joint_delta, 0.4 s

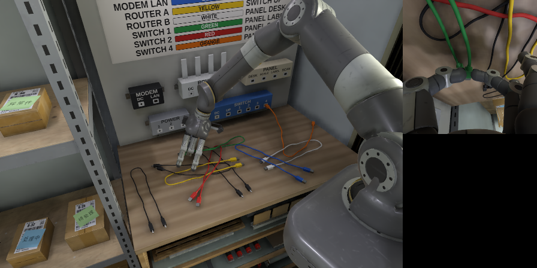R joints 25 63 31 87 -25 35 -148, 709 51 39, 15 32 -94, -80 60 8, 7, tips 0 -18 158, 30 94 176, 0 12 160, -30 95 176. Torso joints 884. Base. Camera 2 438 711, 68 -44 -59, -56 -82 -4

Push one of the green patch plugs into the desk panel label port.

R413509437459421602460493t500518488i500500500m500473480r500499500 B500500500
